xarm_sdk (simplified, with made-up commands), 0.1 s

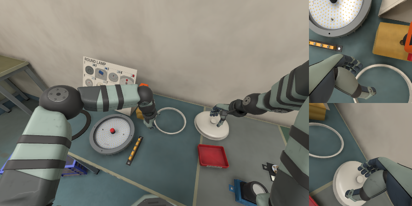R 444 -318 987, -14 14 -98, 99 -5 -15, 54, tips 12 6 105, 18 73 106, 3 73 106, -11 73 103. L 516 -37 917, 49 -58 -66, 37 -54 75, 56, tips 13 -5 104, 17 -73 105, 4 -74 105, -10 -74 102. Base. Camera 135 -6 1455, 68 -4 -73, -7 -100 0
right.set_servo_cartesian([444.1, -318.0, 987.3, -171.6, -7.3, 86.3])
right.set_gripper_position(574)
right.move_thumb(12.0, 6.0, 104.6)
right.move_index(18.0, 73.1, 105.8)
right.move_middle(3.0, 73.1, 105.5)
right.move_ring(-10.6, 73.5, 102.5)
left.set_servo_cartesian([516.0, -36.6, 917.1, 131.2, -2.9, 37.7])
left.set_gripper_position(588)
left.move_thumb(12.7, -5.4, 104.4)
left.move_index(17.4, -73.4, 105.1)
left.move_middle(3.5, -74.2, 105.1)
left.move_ring(-10.2, -73.9, 102.3)
base.move(0.0, 0.0, 0.0)

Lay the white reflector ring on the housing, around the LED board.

right.set_servo_cartesian([461.8, -305.8, 980.9, -166.8, -9.6, 77.8])
right.set_gripper_position(587)
right.move_thumb(12.1, 5.0, 104.6)
right.move_index(17.9, 73.8, 105.8)
right.move_middle(3.1, 72.8, 105.3)
right.move_ring(-10.5, 74.2, 102.5)
left.set_servo_cartesian([516.0, -36.2, 906.9, 131.2, -3.0, 37.7])
left.set_gripper_position(590)
left.move_thumb(12.8, -5.1, 104.4)
left.move_index(17.4, -73.6, 105.1)
left.move_middle(3.5, -73.4, 105.1)
left.move_ring(-10.3, -73.7, 102.3)
base.move(-0.1, 0.3, 0.0)
